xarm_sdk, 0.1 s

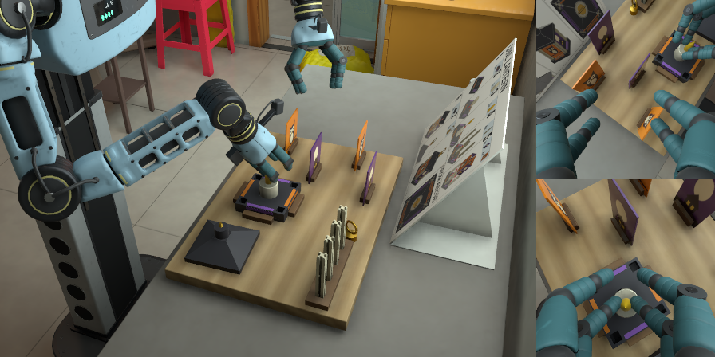R 400 15 106, 25 44 -86, 87 -50 0, 24, tips 19 -20 131, 19 20 131, -19 12 132, -19 -12 132. L 429 202 198, 28 -41 -87, -82 -57 0, 60, tips 19 38 131, 19 -38 131, -19 -38 131, -19 38 131. Base. Camera 736 -826 798, -30 72 -62, 93 36 -3
right.set_servo_cartesian([399.9, 15.0, 106.4, -179.9, -30.4, 60.2])
right.set_gripper_position(182)
right.move_thumb(18.6, -20.2, 131.1)
right.move_index(18.6, 19.8, 131.1)
right.move_middle(-18.6, 12.4, 131.9)
right.move_ring(-18.6, -12.0, 132.1)
left.set_servo_cartesian([429.0, 202.3, 197.9, 179.9, -29.9, -54.9])
left.set_gripper_position(456)
left.move_thumb(18.6, 38.0, 131.0)
left.move_index(18.6, -38.1, 131.3)
left.move_middle(-18.6, -38.1, 131.3)
left.move_ring(-18.6, 38.1, 131.3)
base.move(0.0, 0.0, 0.0)

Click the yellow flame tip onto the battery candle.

right.set_servo_cartesian([400.2, 15.1, 106.4, -179.8, -30.4, 60.1])
right.set_gripper_position(184)
right.move_thumb(18.6, -20.4, 131.2)
right.move_index(18.6, 20.5, 131.5)
right.move_middle(-18.6, -1.6, 126.4)
right.move_ring(-18.6, 2.2, 126.4)
left.set_servo_cartesian([429.7, 202.2, 197.7, 179.8, -29.8, -54.9])
left.set_gripper_position(461)
left.move_thumb(18.6, 38.3, 131.4)
left.move_index(18.6, -38.9, 131.4)
left.move_middle(-18.6, -38.9, 131.4)
left.move_ring(-18.6, 38.8, 131.4)
base.move(0.1, -0.1, 0.0)
